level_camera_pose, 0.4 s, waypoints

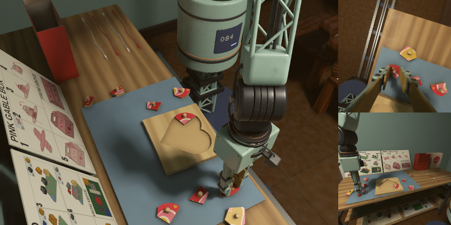R 172 775 407, 0 100 0, -80 0 -60, 33. Base. Camera 827, 0 76 65, 100 0 0
R543694352500600500420500440033 B500500500

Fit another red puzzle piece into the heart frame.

R543695352500600500420500440033
